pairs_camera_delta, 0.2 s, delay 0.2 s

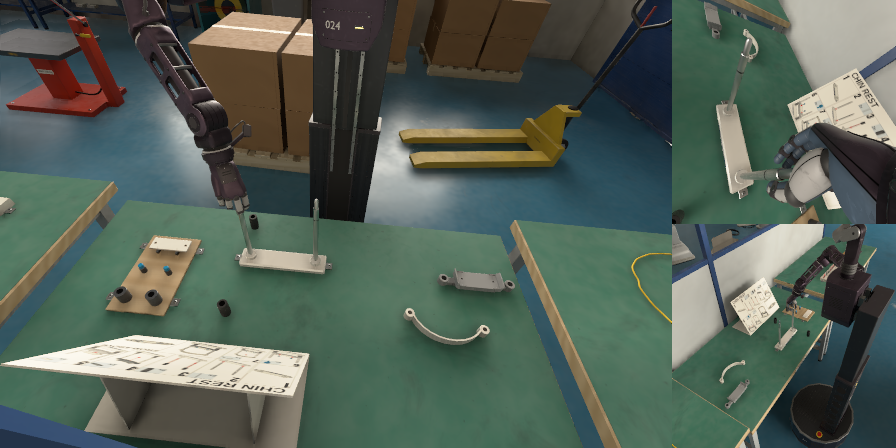R -235 -52 723, -18 49 85, 47 81 -36, 20, tips 12 23 104, 20 55 106, 5 55 105, -8 34 56, -18 33 50. Base. Camera 741, 6 -68 -73

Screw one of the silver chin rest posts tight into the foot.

position x=+1 y=+0 z=+0 rotation rx=+0.1 ry=+0.0 rz=+0.1 grip=-19 thumb thumb_x=+1 thumb_y=+15 thumb_z=-4 index index_x=-1 index_y=-11 index_z=-2 middle middle_x=+0 middle_y=-9 middle_z=-3 ring ring_x=+0 ring_y=+0 ring_z=-1 little little_x=+0 little_y=+0 little_z=+0 | base forward=+0 left=+0 turn_left=+0.0
